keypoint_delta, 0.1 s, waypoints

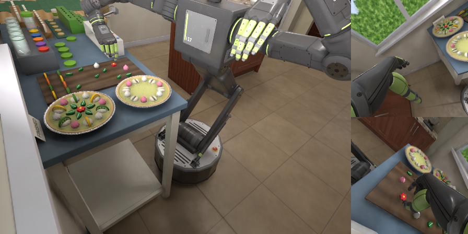R -266 422 855, 2 100 -1, 65 -2 -76, 20, tips 15 23 124, 15 72 126, 6 43 74, -10 40 66, -22 39 59. L 210 193 507, 0 100 0, 69 0 73, 96, tips 15 12 123, 21 -106 124, 4 -106 125, -13 -107 122, -28 -104 102. Base. Camera 1339, 5 68 74, 100 -8 0

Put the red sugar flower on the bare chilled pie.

R500512499497501504503500497t500501500i501499500m500500499r500500500l501500499 L500500500 B500500500
